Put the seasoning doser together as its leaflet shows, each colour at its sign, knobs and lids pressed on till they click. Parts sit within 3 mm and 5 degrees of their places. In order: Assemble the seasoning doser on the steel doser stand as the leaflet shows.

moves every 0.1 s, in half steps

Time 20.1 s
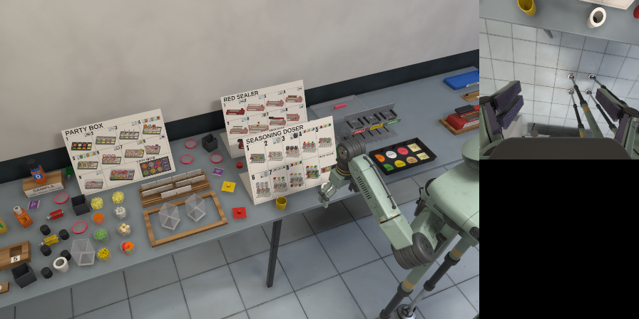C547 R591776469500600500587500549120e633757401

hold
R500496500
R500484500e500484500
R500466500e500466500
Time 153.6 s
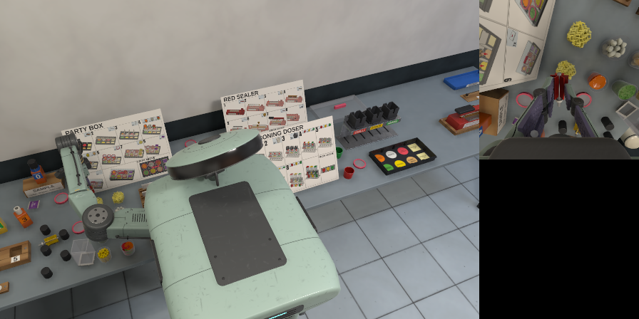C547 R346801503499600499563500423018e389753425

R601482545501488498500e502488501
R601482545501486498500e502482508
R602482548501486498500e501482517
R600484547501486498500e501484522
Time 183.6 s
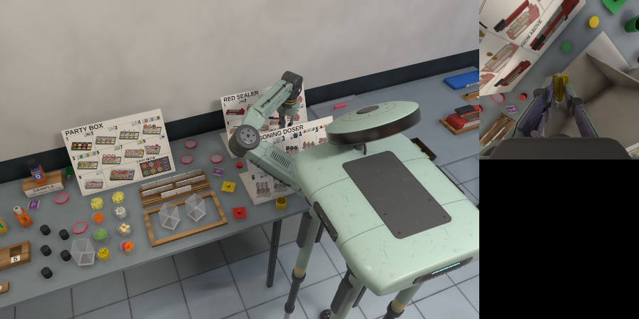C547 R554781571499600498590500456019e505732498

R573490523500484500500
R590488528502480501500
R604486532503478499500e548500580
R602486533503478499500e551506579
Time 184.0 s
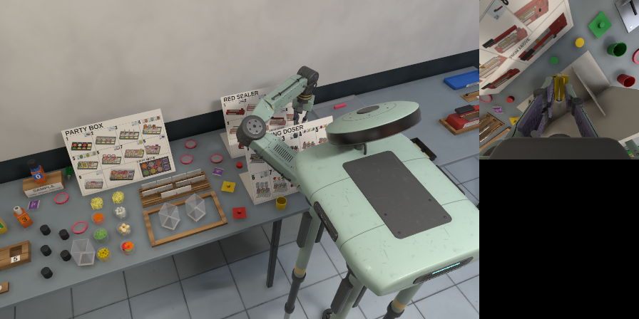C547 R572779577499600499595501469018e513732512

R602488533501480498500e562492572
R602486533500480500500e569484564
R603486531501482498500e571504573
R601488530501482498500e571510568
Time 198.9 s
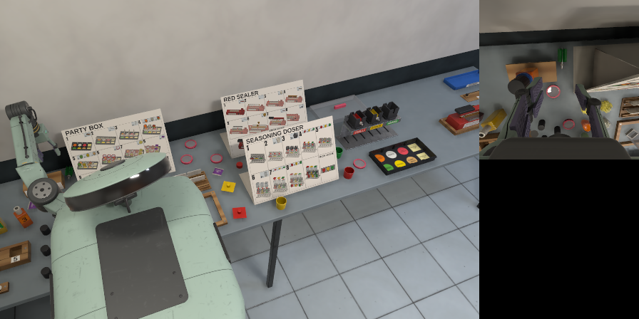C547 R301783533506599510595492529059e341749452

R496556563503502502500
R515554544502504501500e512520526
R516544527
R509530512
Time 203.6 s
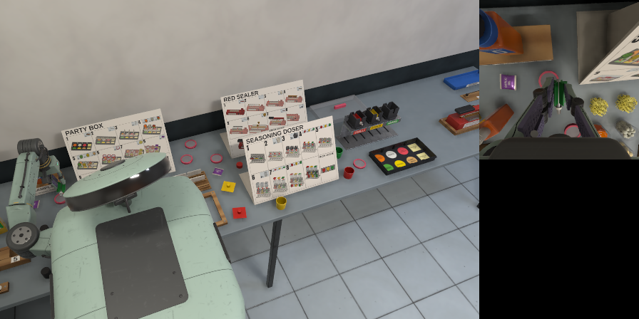C547 R312804508502598518596493527019e332763412

R514518412e507518413
R512526427e509522428
R507528455e508516453
R503524480e500512481
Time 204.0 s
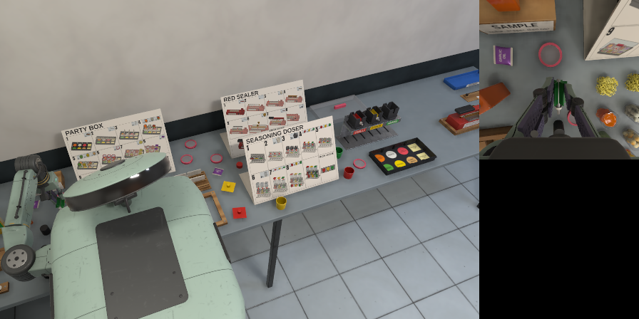C547 R315809493503598518596492527019e334766396

R501514494
hold
hold
hold
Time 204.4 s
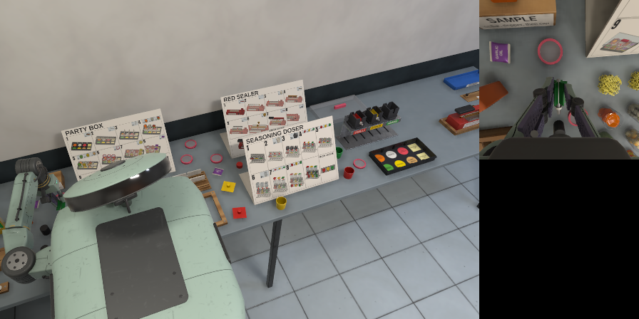C547 R315810493503598517596492527019e334767396

R499514502
R500528500
R500540500
R500540500
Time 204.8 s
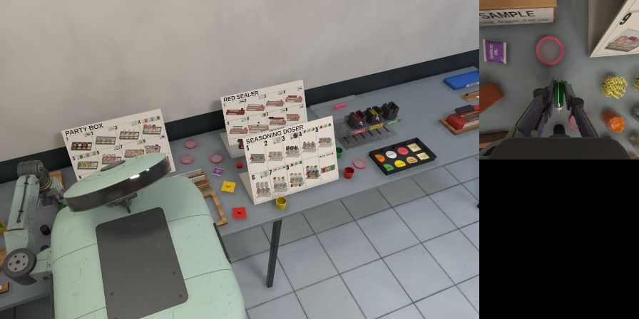C547 R315815493503598517596492527019e334770396

R500532500501500503500
R500518500
R500508500
R500502500500500500512
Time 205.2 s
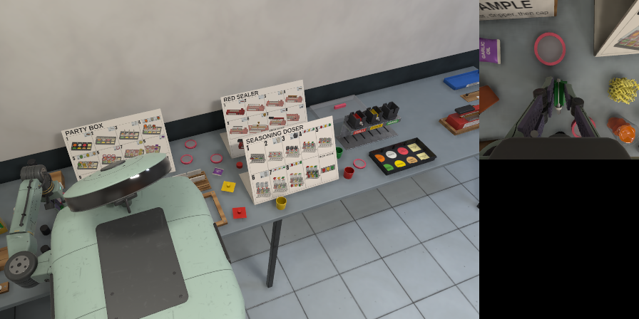C547 R315820493502598517596493527019e334773395

hold
R500500500
hold
hold
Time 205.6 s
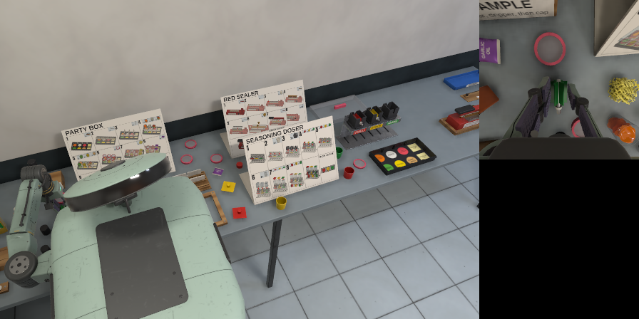C547 R315820493502598517596493527031e334773395

hold
R501500498493500500500
R501500494487500502500e496480518
R503500492482500503500
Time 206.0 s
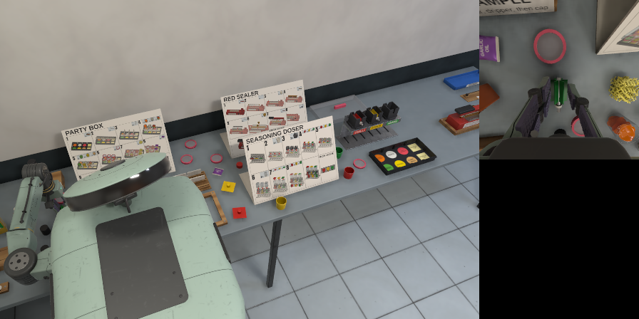C547 R315820492502599511596495528031e334771397

R504500490479500503500
R503500492483500501500
R500500496487500502500
hold
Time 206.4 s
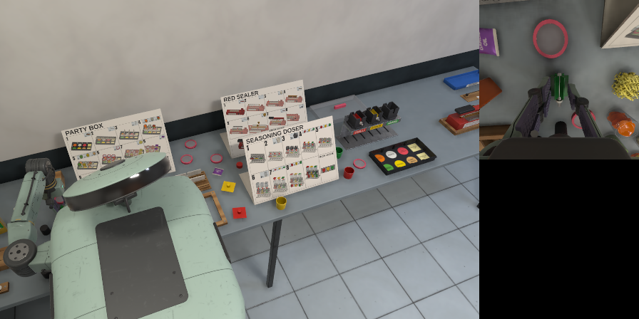C547 R316820491500600500596500528031e333767402

hold
hold
R500500500500500500485
hold
hold
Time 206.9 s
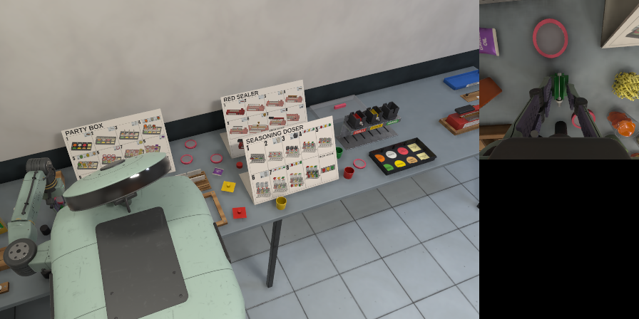C547 R315820491500600500596500528024e333767402

hold
hold
hold
R500488500
R500466500e501480498
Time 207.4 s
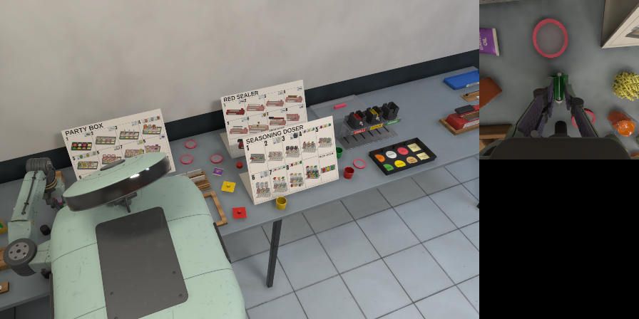C547 R316820491500600500596500528018e333767402

R500450500e501472503
R500446500e502470501
R514454504e501474506
R536466510e501480506
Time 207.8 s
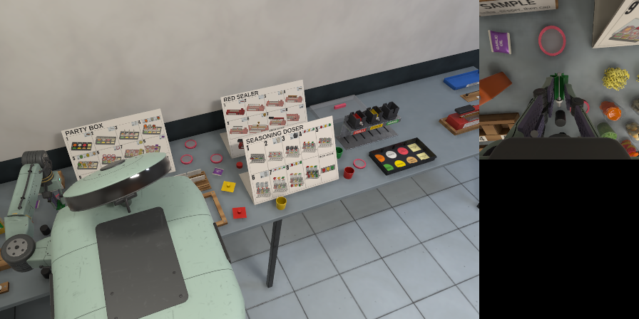C547 R316809491500600500596500528018e333761403

R563474520e499486516
R588474529500498500500e500482523
R604470534e499480528
R607470533e500478538
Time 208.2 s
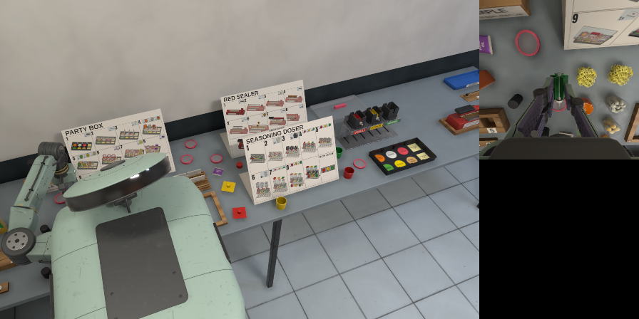C547 R333803497500600500596500529018e333757407

R604470534e500480545
R605472535501498498500e503476549
R607472536e506472555
R607472533
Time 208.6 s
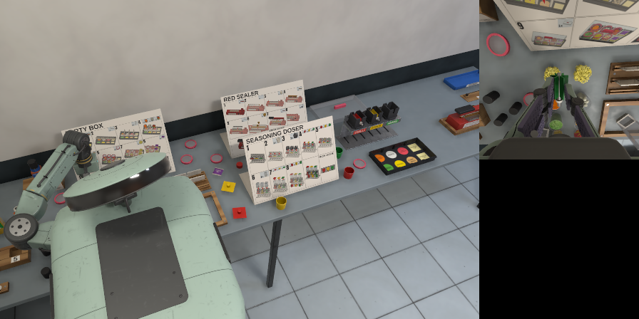C547 R355797504500600501596500530018e333752418

R608472534
R605472535501498498500e515472571
R605472535e521466572
R604472534e525470574
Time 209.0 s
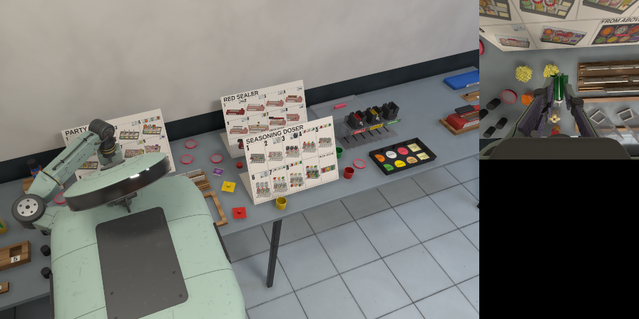C547 R378791512500600501595500530018e336745433

R605472535e531470578
R604474534501498498500e537468577
R607472533e543468579
R604472534e548470579
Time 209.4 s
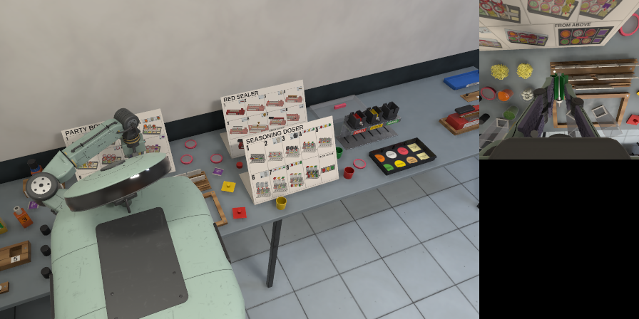C547 R400785520500600501595500531018e344738450

R604474534500498500500e554470576
R607474533e561470576
R605474532e564474571
R605472535e566494576
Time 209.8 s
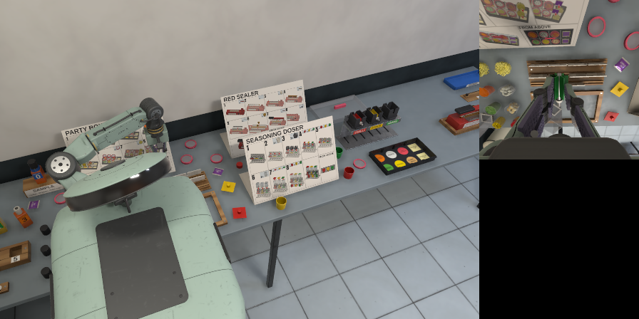C547 R423780527499600500595500532018e357732467

R605472535503498499500e571508579
R605474535e578500572
R596476531e577488555
R585478527501498498500e570486543
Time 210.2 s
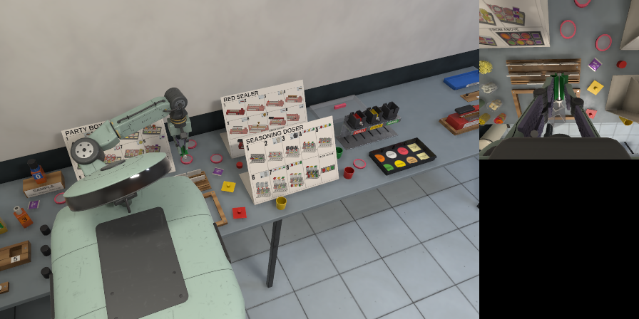C547 R444774535499600501594500533018e373731482

R571482523e560490532
R553486517e547492522
R536490510e532492513
R516496505e511496505
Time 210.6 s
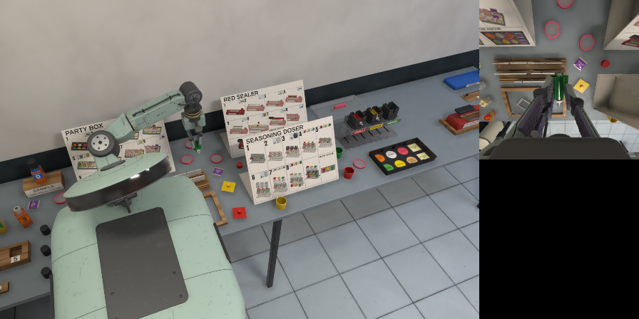C547 R456771539500600501594500534018e384729488

hold
hold
hold
hold
B500498500
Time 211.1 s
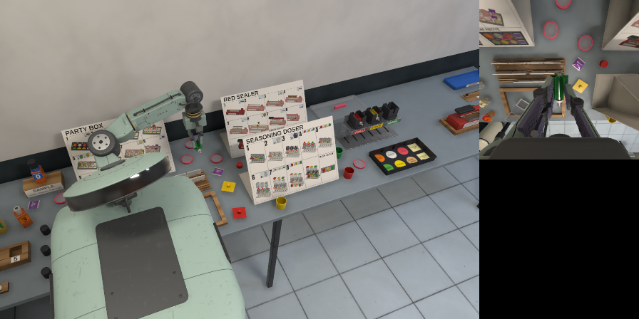C547 R457771539500600502594500534018e384729488

B500495500
B500492500
B500490500
B500488500
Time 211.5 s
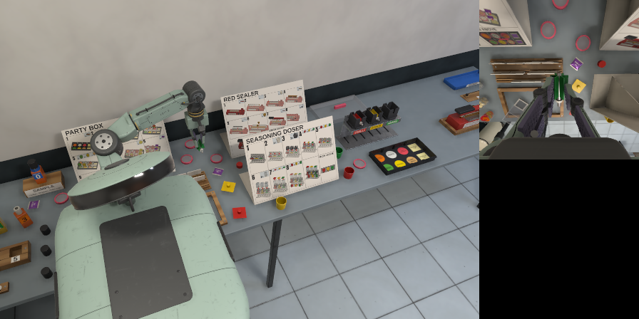C547 R459771540500600502594499534018e387729489

B500485500
B500482500
B500480500
B499478500
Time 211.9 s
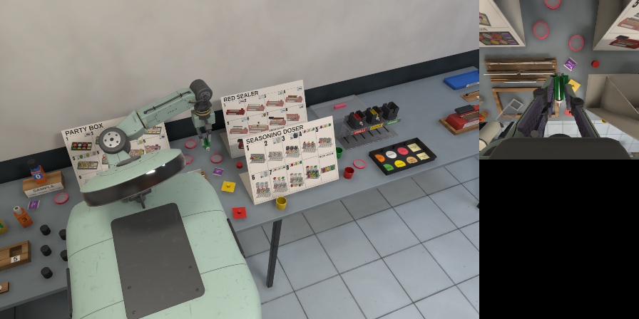C547 R466771543500600502594499534018e393729492

B499476500
B500474500
B500472500
B500470500
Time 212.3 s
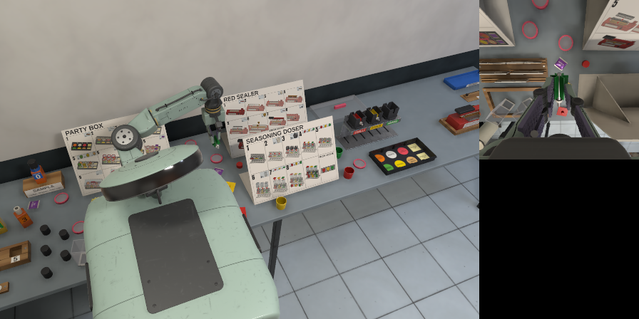C547 R476771546500600502594499534018e404729495

B500468500
B500466500
B499464500
B499463500
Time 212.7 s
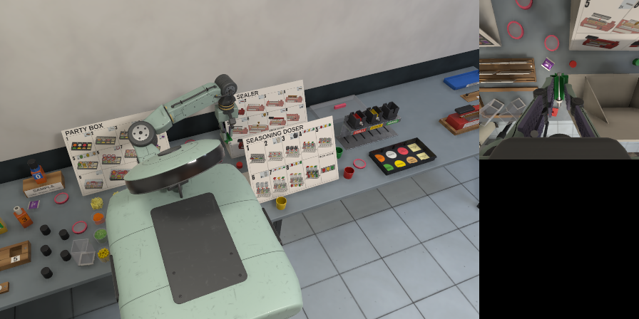C547 R490771551500600501594499534018e417729500

B500461500
B500459500
B500458500
B499457500
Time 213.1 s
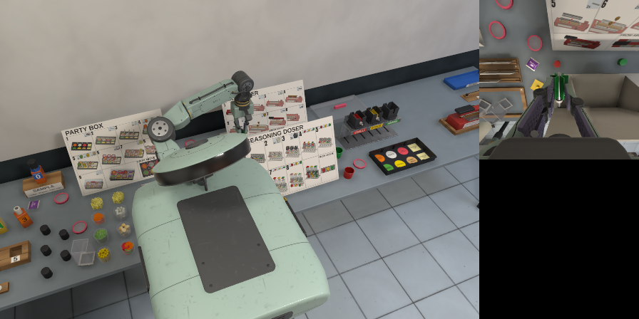C547 R506771557500600501594500534018e433729506

B499456500
B499455500
B500455500
B500453500
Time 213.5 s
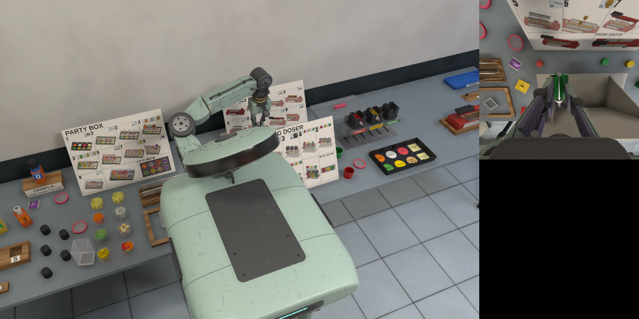C547 R524771563500600502594499534018e451729513

B500453500
B499453500
B499453500
B500453500
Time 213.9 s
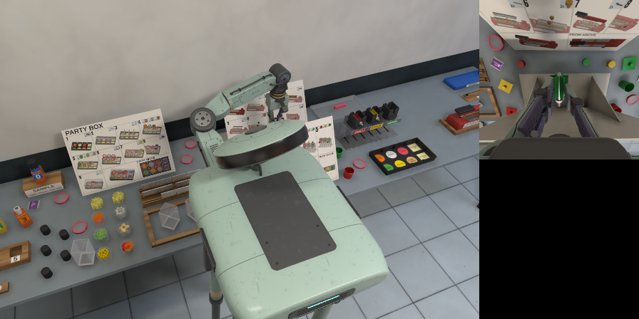C547 R542771570500600502594500534018e470729519

B500453500
B500454500
B499454500
B499454500
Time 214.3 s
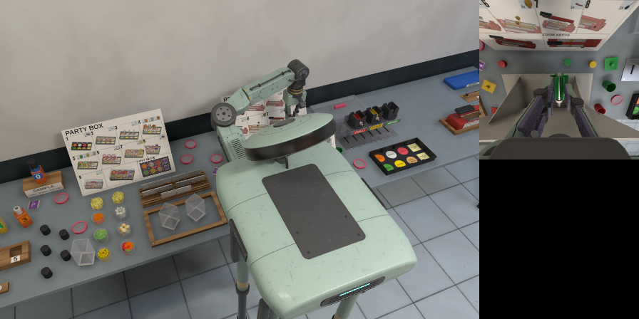C547 R561771577500600502594499534018e489729526

B500455500
B500456500
B500456500
B499456500
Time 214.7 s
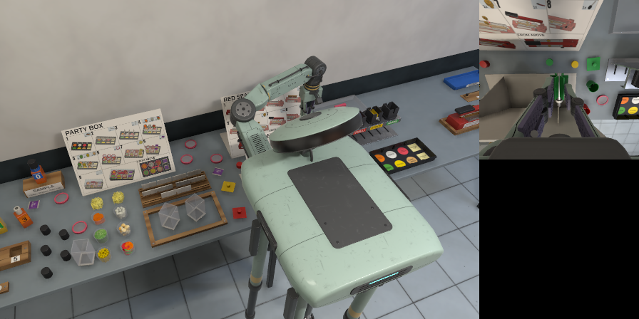C547 R579771584500600502594499534018e506729533

B499458500
B500460500
B500461500
B500462500
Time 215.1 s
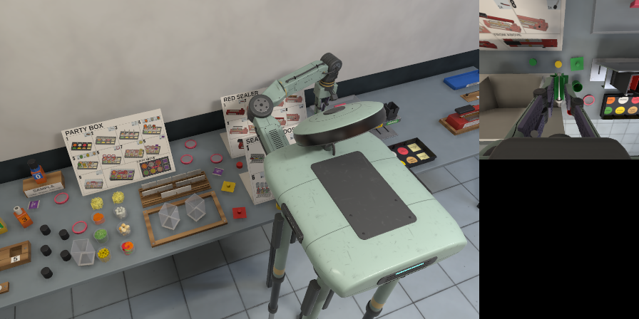C547 R595771590500600501594500534018e523729539

B499463500
B499466500
B500469500
B500470500
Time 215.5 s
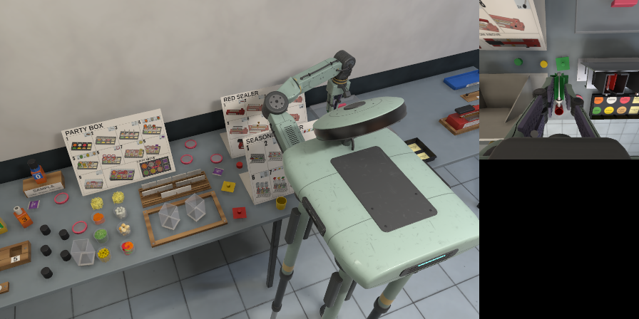C547 R609771595500600502594500534018e537729544

B500471500
B500473500
B500475500
B500478500
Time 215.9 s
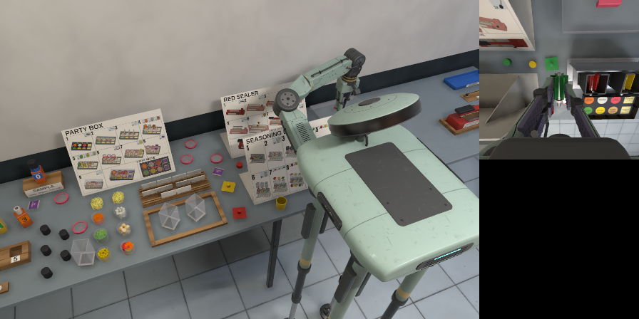C547 R620771599500600501594500534018e547729548

B500480500
B499483500
B499485500
B500488500
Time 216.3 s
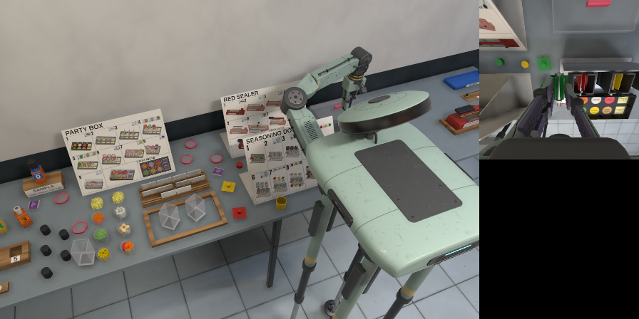C547 R627771601500600501594500534018e555729550

B500490500
B500492500
B500495500
hold
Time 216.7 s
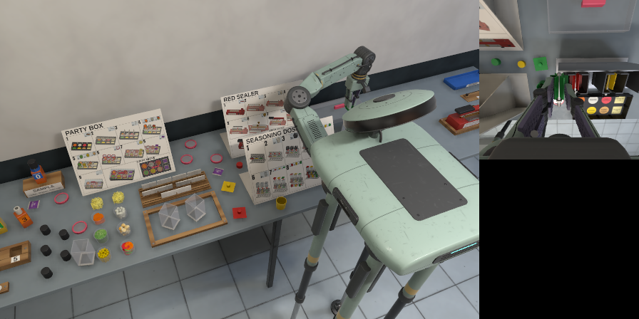C547 R631771602500600502594500534018e558729552

hold
hold
hold
R520500505
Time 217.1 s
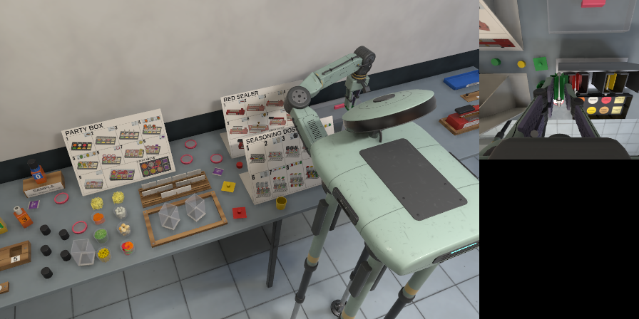C547 R631771602500600502594500534018e558729552

R542500512
R570500520
R590500525e587498530
R601500527e600498529
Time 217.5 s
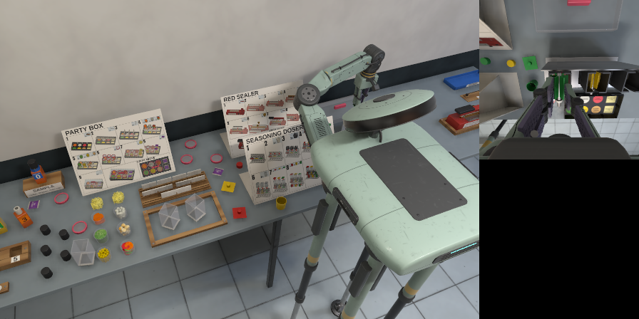C547 R644771607500600501594500534018e571730557

R601500527502500501500e605504525
R601500527e608508520
R602500528e612510513
R604500529503498499500e621514507
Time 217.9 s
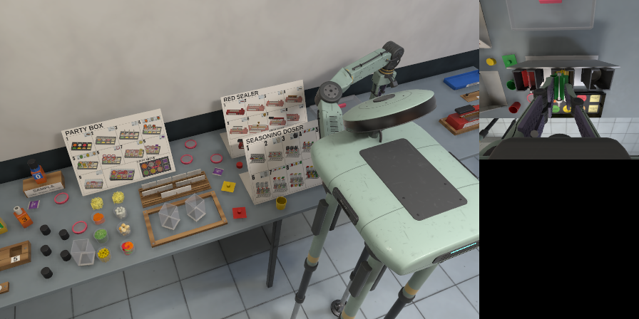C547 R665771613499600501594501534018e594731562

R602502528502498501500e628518495
R594506527e626520486
R578514522e610522481
R552520516e569520487
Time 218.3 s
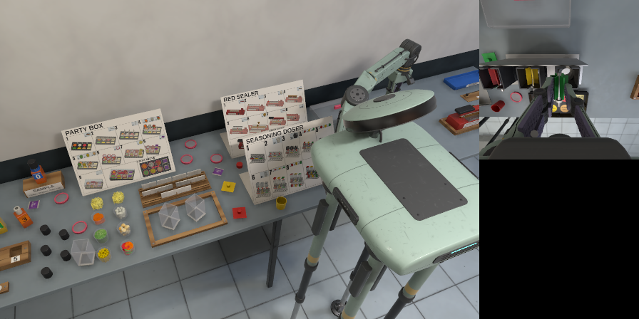C547 R684772618498600500594502535018e620736560

R525522509e528514496
R507514504501498498500e503506502
R502504501
hold
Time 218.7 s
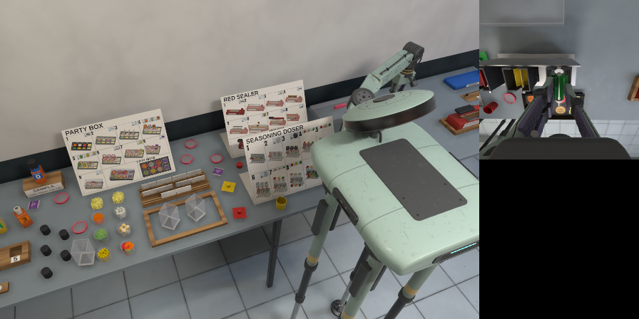C547 R688776619499600501593501535018e624738560

hold
hold
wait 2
R499514502
R496528502
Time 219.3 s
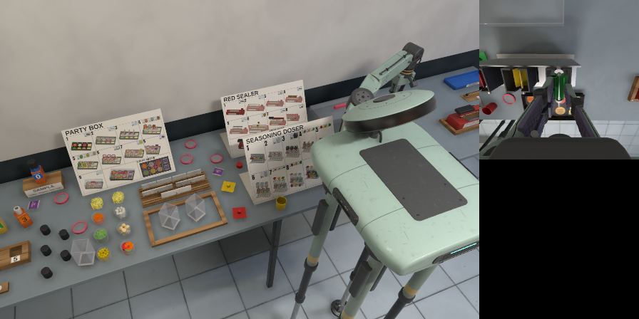C547 R688777620499600501593501536018e624738560

R496538502
R499538502500502500500
R500536500
R501532503
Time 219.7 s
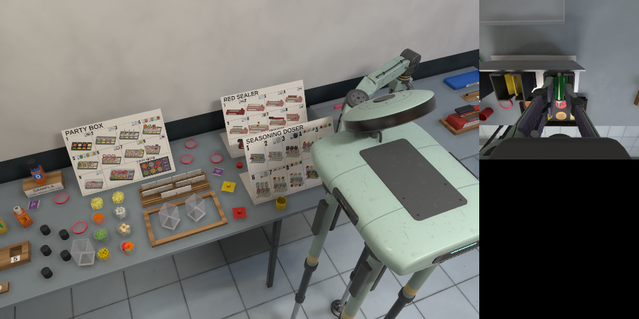C547 R687785620499600501594501535018e620741562

R499526502
R499520502
R499510502
R499504502
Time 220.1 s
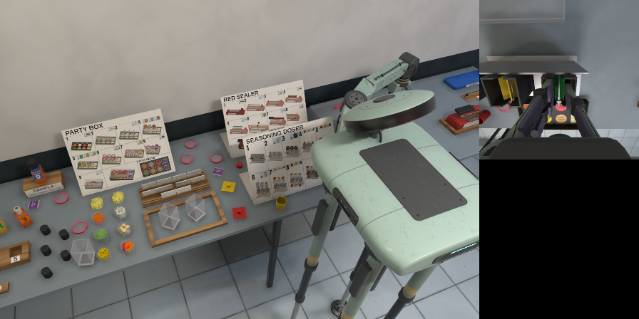C547 R687788620499600501594501535018e619743563

hold
hold
R499502502502500501504
hold
hold
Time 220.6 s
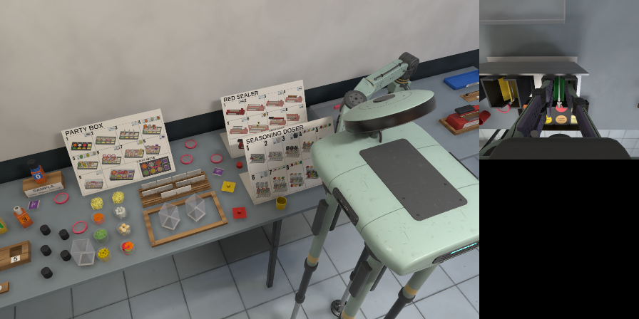C547 R687789620499600501594501535022e619743564

hold
hold
hold
R500480500
R500460500500500500536
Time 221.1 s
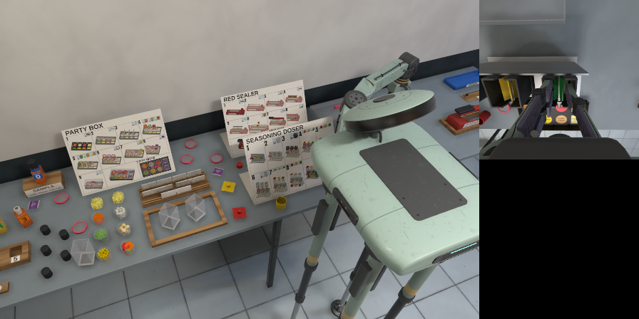C547 R687788620498600501594501535022e619743563

R496452500498498499500
R485456502497494501500e504478490
R454470507494484499500e466478502
R424480509492474497500e427484511
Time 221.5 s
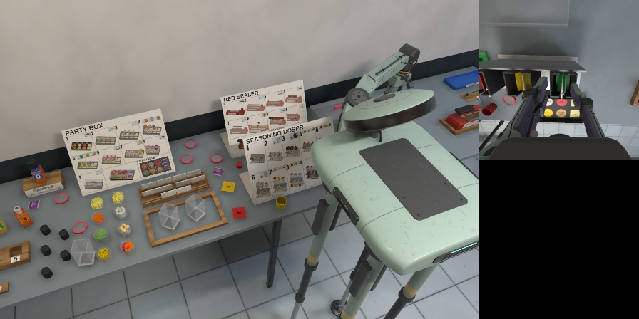C547 R683778621499600499592501540045e618738562

R407492510492470495500e407492518
R412498509490472494500e412496513
R436500505492478495500
R460500504494486499500
